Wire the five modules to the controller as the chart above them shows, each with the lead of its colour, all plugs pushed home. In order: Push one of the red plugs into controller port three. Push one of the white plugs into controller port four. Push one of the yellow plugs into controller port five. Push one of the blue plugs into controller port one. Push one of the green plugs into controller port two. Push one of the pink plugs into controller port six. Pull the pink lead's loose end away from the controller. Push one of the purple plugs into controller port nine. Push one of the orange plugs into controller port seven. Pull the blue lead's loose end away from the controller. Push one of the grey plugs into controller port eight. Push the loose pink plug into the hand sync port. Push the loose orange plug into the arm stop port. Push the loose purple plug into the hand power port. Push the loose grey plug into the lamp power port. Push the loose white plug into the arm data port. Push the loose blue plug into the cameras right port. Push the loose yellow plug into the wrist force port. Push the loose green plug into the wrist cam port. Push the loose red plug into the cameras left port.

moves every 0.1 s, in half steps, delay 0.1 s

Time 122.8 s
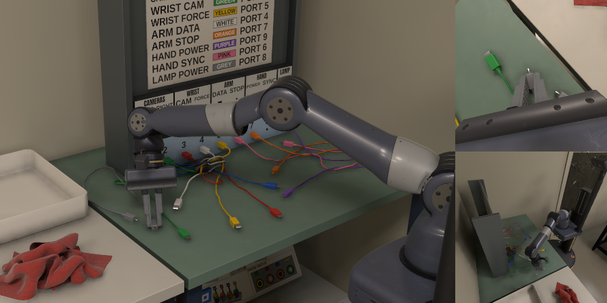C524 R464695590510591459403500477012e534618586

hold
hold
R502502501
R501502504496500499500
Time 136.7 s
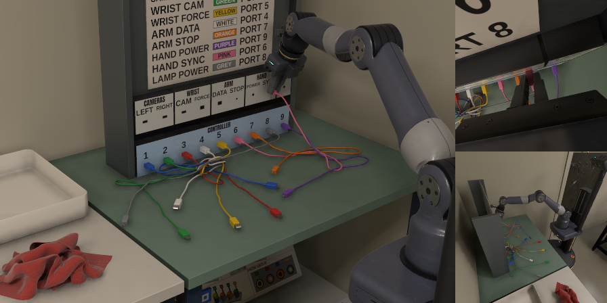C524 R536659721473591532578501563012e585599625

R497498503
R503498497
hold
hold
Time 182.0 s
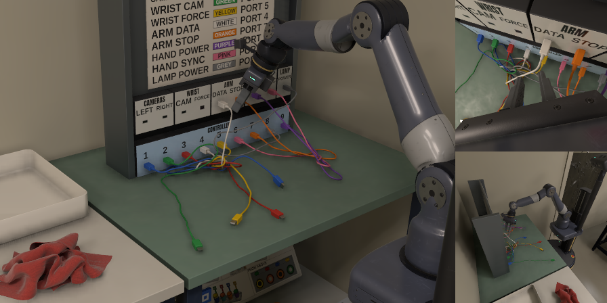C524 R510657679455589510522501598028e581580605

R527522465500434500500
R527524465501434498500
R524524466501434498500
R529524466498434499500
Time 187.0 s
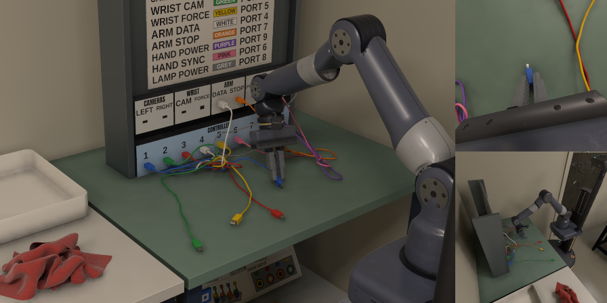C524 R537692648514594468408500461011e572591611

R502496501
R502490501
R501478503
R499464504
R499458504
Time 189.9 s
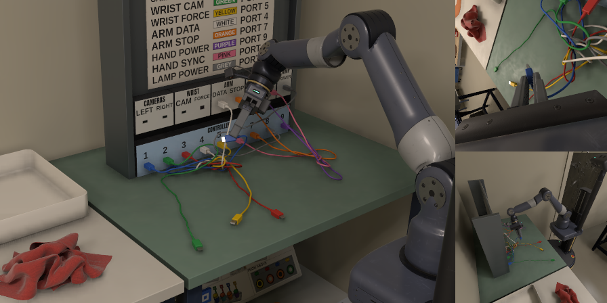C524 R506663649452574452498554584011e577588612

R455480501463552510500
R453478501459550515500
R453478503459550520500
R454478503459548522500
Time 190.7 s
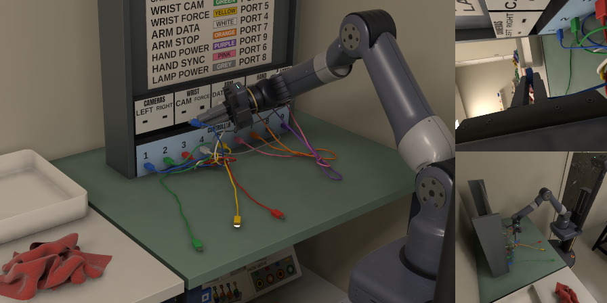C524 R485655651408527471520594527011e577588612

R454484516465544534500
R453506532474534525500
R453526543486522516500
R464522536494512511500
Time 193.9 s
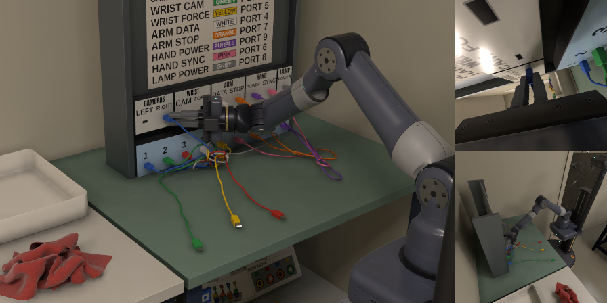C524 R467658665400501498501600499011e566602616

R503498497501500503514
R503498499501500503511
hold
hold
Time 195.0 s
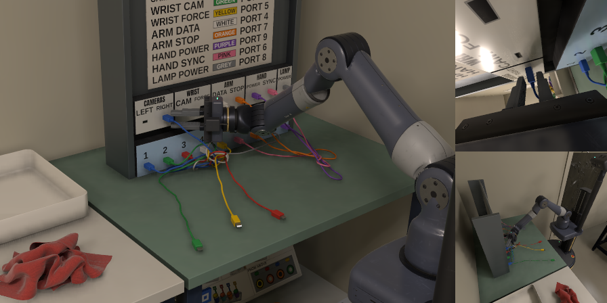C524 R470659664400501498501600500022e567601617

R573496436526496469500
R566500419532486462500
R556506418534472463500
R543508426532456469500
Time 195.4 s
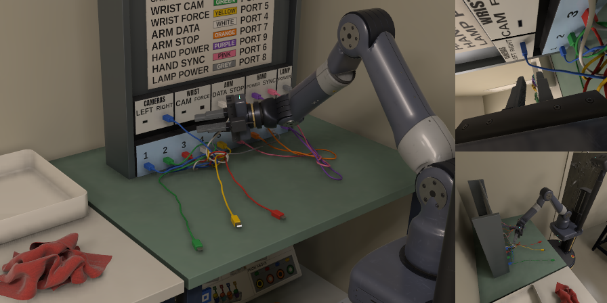C524 R486658653402519496519597516022e577585609

R530512436528446474500
R525514445524440479500
R521514450523438483504
R518516453524438487500
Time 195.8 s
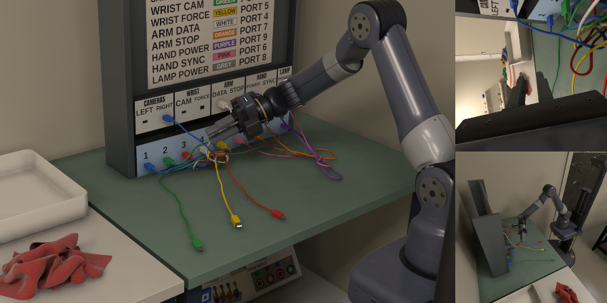C524 R493661639415542468525585546022e580581605

R516516455525436490500
R516514459523438493500
R518514460523440495500
R518516460524438498500
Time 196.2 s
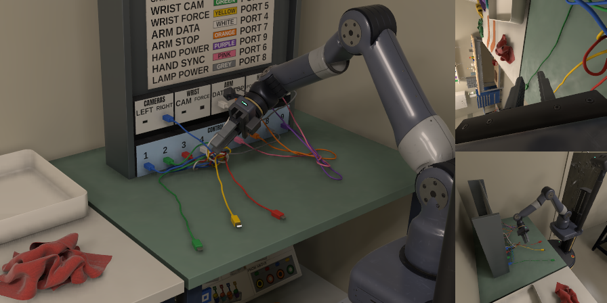C524 R496665629440556443504574568026e575585607

R518516462525438500500
R518516466524440504500
R518516466523438506500
R515518469523440508500
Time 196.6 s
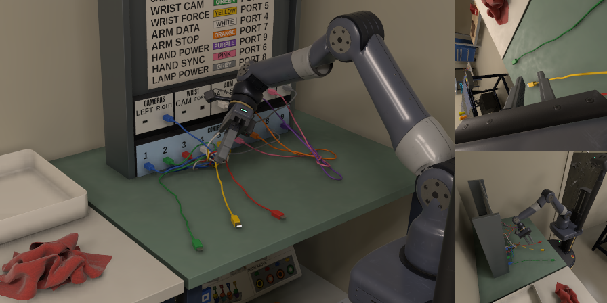C524 R500668621469568433471560575026e569588606

R515518469522438510500
R515518469521438512500
R514518471520442515500
R514518471518440517500
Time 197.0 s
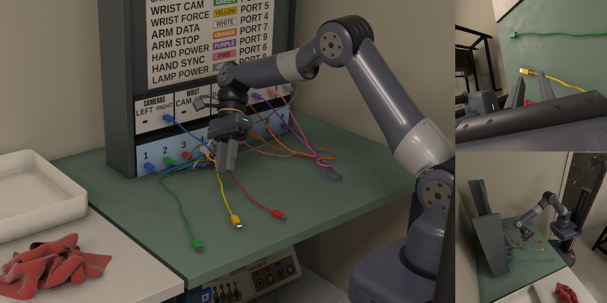C524 R503673615494577437435545561026e563589601

R514516473515440518500
R512518472514442522500
R512518472511442523500
R512518472509440522500
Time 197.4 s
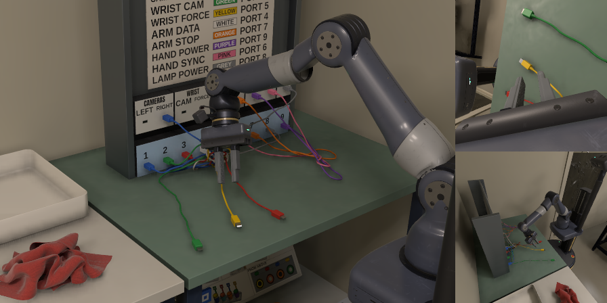C524 R505677609508584447409527530026e561587595

R509518474507442523500
R509522475504442525500
R508524482502446524500
R506522487500460517500
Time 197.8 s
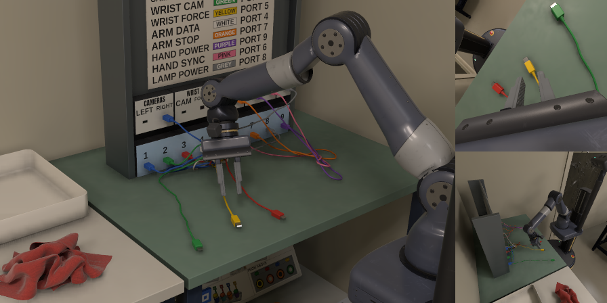C524 R507682603514589457401509487026e560585590

R505518491499476510500
R503510497498488506500
R503502499
hold
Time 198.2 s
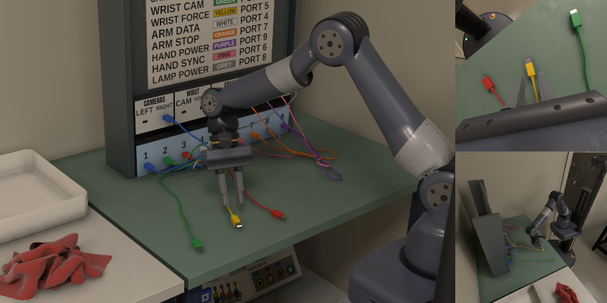C524 R508686601514590459406500466026e559585589

hold
R506508494506504502500
R509520486509506503500
R510528484508506503500
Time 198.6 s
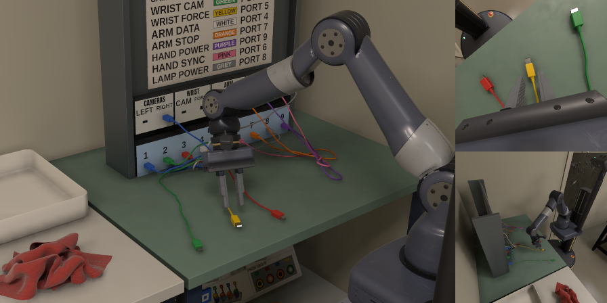C524 R508688600513591461405500468026e559584588

R506530487
R506526489
R505518491
hold
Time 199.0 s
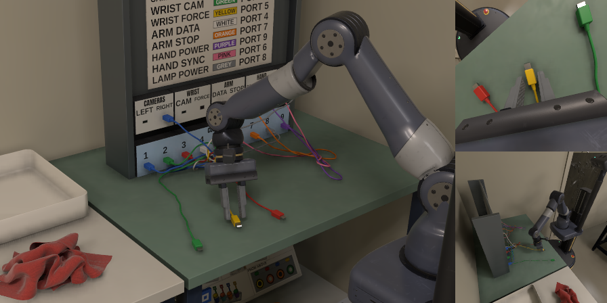C524 R509694597512592463405500470026e559584587

R503502499
R502498501500500500474
hold
hold
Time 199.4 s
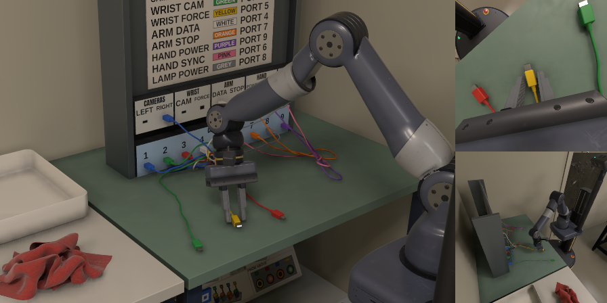C524 R510695597512592463405500470021e558585587

hold
hold
R502494501
R502486501
R501470503
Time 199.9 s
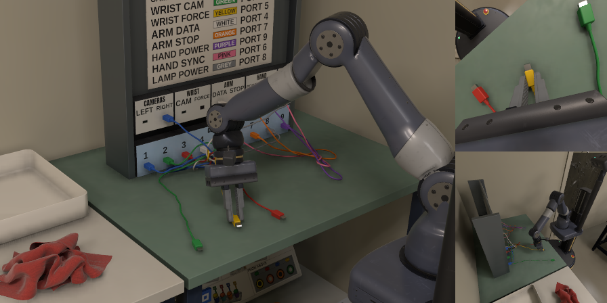C524 R509694597512592463405500470014e558585587

R500460506
R500458506
R501466504
R501480503
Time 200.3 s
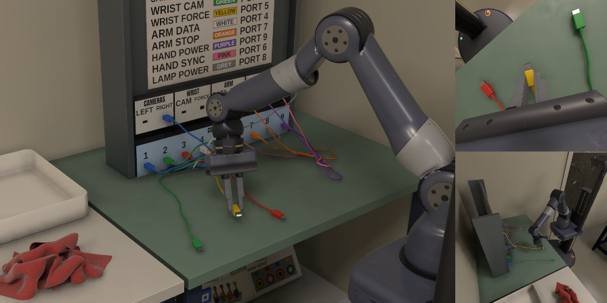C524 R509687598512592463405500470014e561582586

hold
R502498501
hold
R501496504500504500500
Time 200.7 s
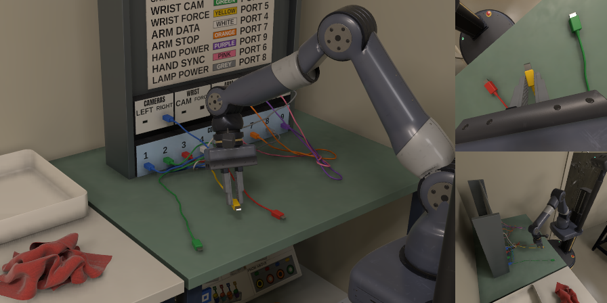C524 R509685598512592463405500470014e562581586

R498482525500526500500
R494466549500548500500
R492458561497560501500
R491460563497560501500
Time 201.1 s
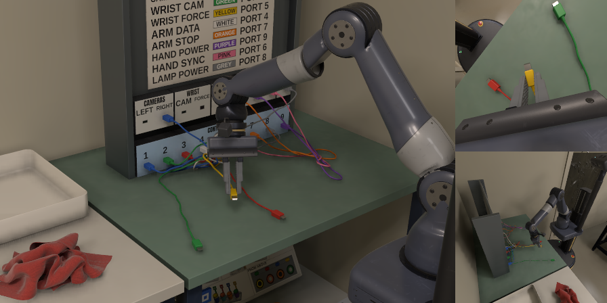C524 R508680606503592461400500494014e564580588

R490460564499562502500
R489460562500562500500
R491458563498562499500
R490458564499560502500
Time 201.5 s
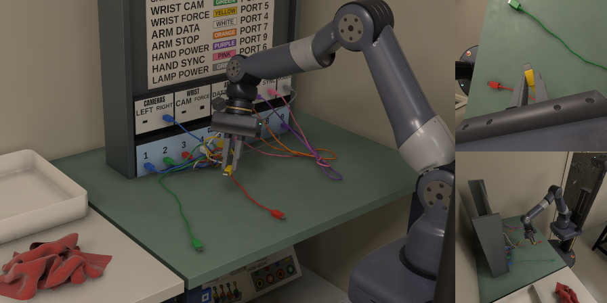C524 R505671619484592463408500540014e571578592

R492460567499560502500
R492460567499562502500
R492458567499562502500
R492458567499562502500
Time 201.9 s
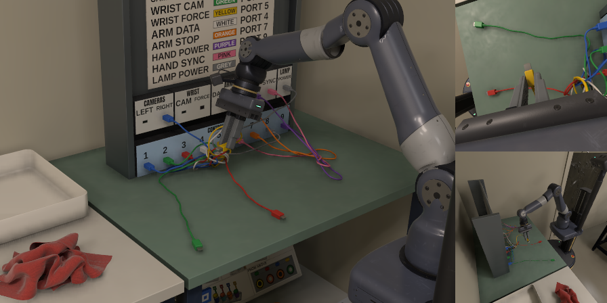C524 R503663634469591473435500576014e575576594

R493458568499562502500
R495458570501562503500
R493460568501562503500
R493460568499562502500
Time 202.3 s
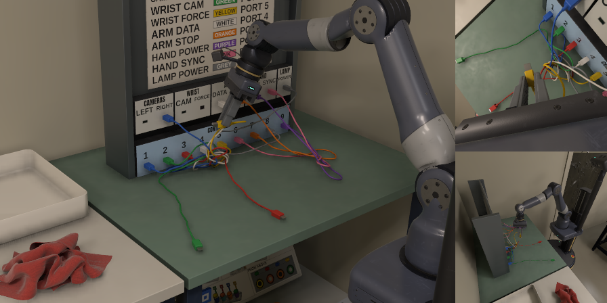C524 R501654649459591490477500597014e579575595

R495462568499562502500
R495466568502562501500
R494482561502562501500
R489500556501562503500
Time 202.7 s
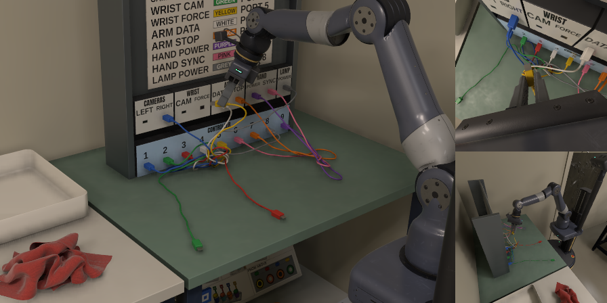C524 R499647664458590509523500597014e579576596

R487524549501562503500
R486542540501562503500
R481550536503558503500
R479548535504552501500
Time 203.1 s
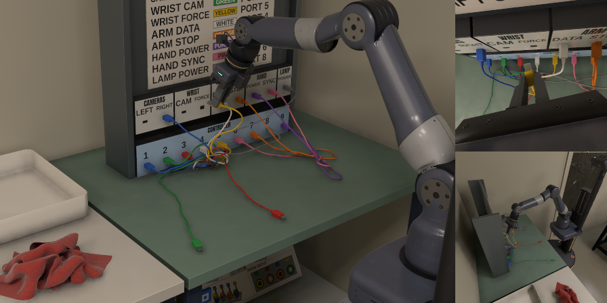C524 R496653674466590528564501577014e574579598

R485530526502530501500
R490510516500510500500
R498498506
hold
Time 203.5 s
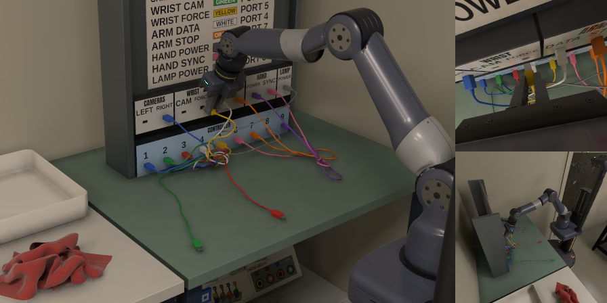C524 R493659679472590534577500563014e568585601

hold
R499498504499502502500
R495498507499504502500
R495498509
R495498509
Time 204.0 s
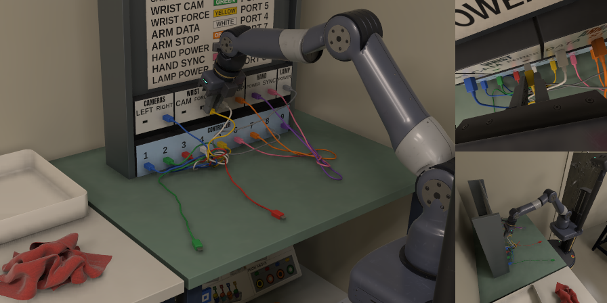C524 R492659680471589534578501562014e567586602

R494498511
R492500510
R492498510
R492498512
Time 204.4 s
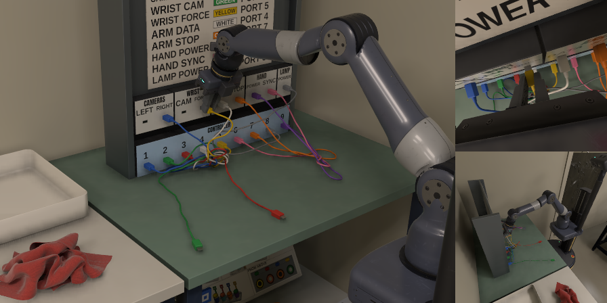C524 R490659682472590534579501562014e566589604

R491498514
R488498515503500503500
R492498512
R495498509
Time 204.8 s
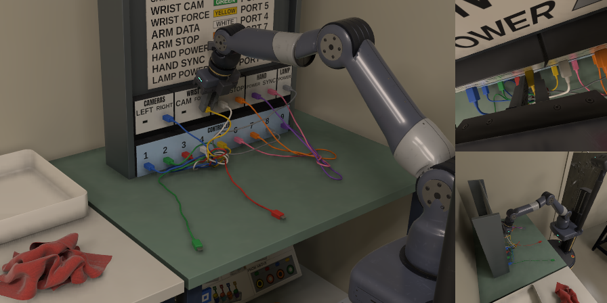C524 R489659683472590534579501562014e564592605

R499498504
R503498497
R506498496
hold
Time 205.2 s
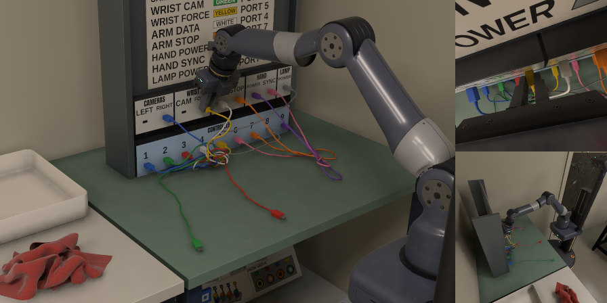C524 R489659683471589535579501562014e565590605

hold
R503498499500500500515
R503498499500500500511
hold
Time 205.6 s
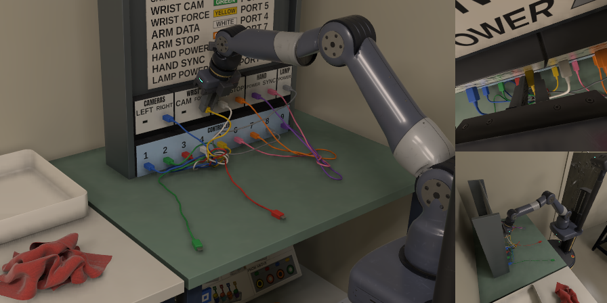C524 R489659683471589535578501562016e565590604

hold
hold
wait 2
R512468485500498500500
R518442466500490500503
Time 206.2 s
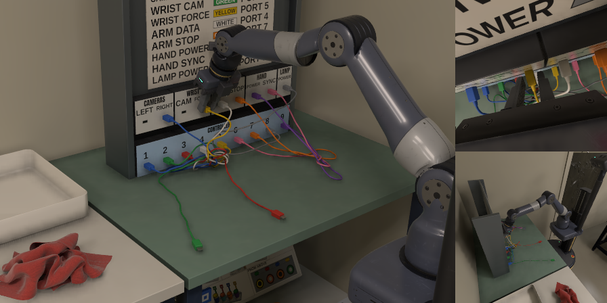C524 R490659683471589535578501562025e565590604

R511458438500468500500
R498502421498448499500
R490518414500438500500
R491520410500434500500
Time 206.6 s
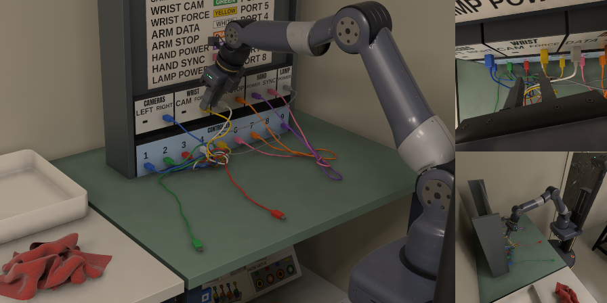C524 R490653669463589525558501581028e571581598

R492520408500434500500
R491520410500434500500
R493522411500434500500
R495522411498434499500
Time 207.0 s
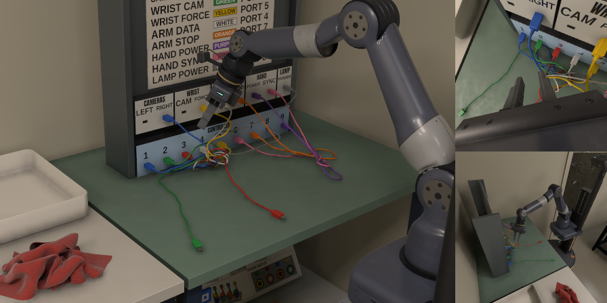C524 R488658650455589505512500599028e573577593

R494522409498434499500
R495524409500434500500
R497524410500434500500
R499524411500434500500
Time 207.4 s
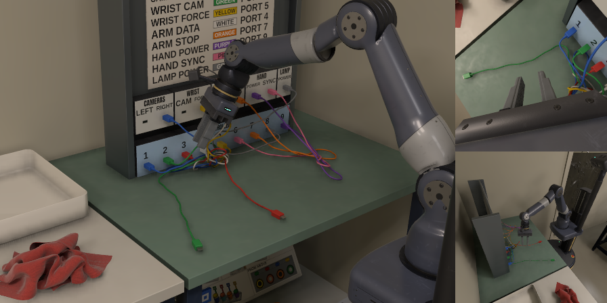C524 R487664630458589483463500593028e572577591

R499524413500434500500
R500526415500434500500
R500528415498434499500
R499526417498436499500
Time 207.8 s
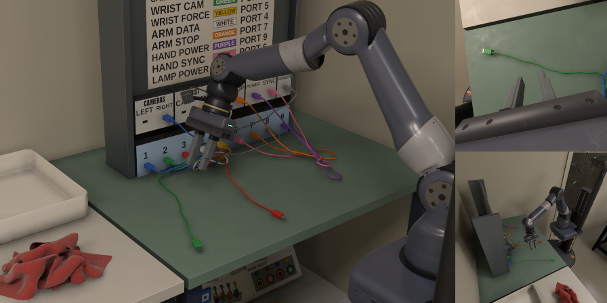C524 R486670611471589465423500564028e566579589

R502528416500434500500
R503528418500434500500
R501528418500434500500
R502528420497436501500
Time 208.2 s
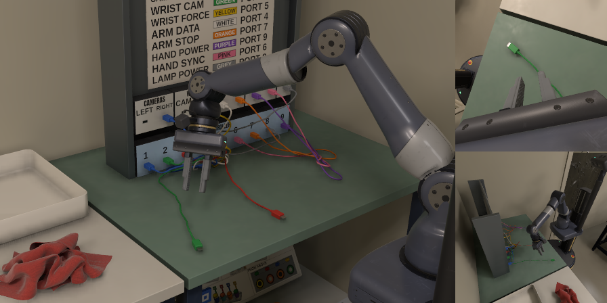C524 R486676593492589455402500519028e558584586

R503530423497436501500
R505532432500438500500
R508532452500452500500
R510530476500472500500
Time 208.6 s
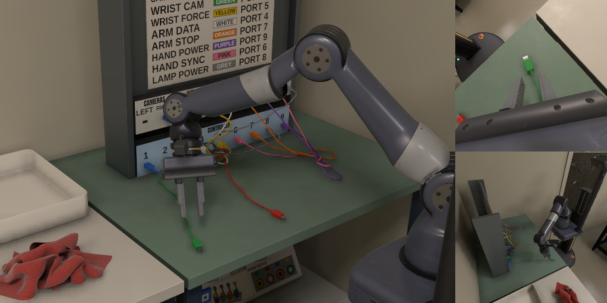C524 R486683577513589456404500472028e550590579

R507516492500488500500
R503504497
hold
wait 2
R506510494500502500500
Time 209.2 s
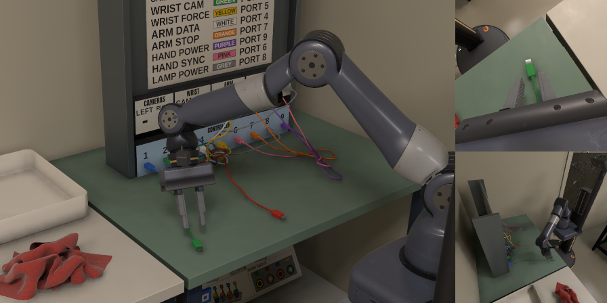C524 R487686575517589457407500464028e547592578

R508522488502504501500
R510528484
R507528486499502502500
R506524487
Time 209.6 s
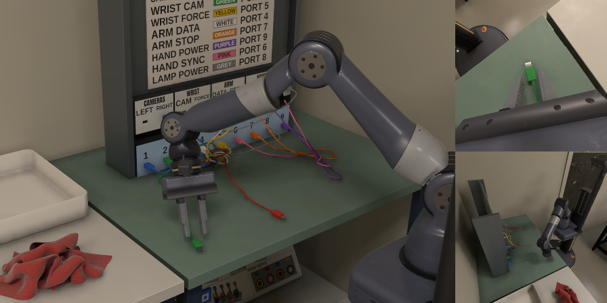C524 R488691573516589457406500466028e547592577

R505518491
R504508495
hold
hold
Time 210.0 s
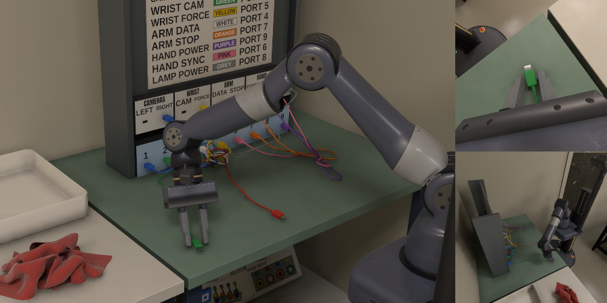C524 R489695571515589457406500466028e546593577

R503498499500500500472
hold
hold
hold
hold
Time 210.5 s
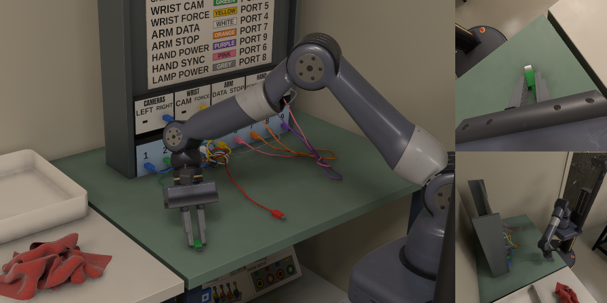C524 R489695571515589457406500466016e546593576

R502492501
R501484503
R501470504
R500460506
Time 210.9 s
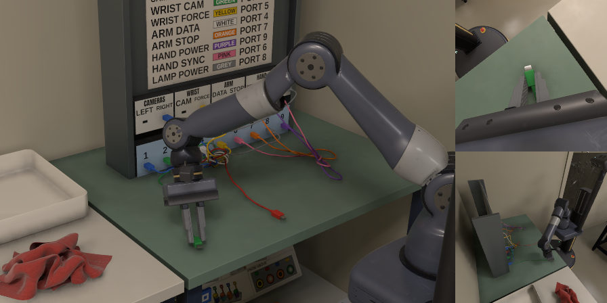C524 R489693571515589457406500466016e546593576

R499458508
R500466506
R501480503
hold
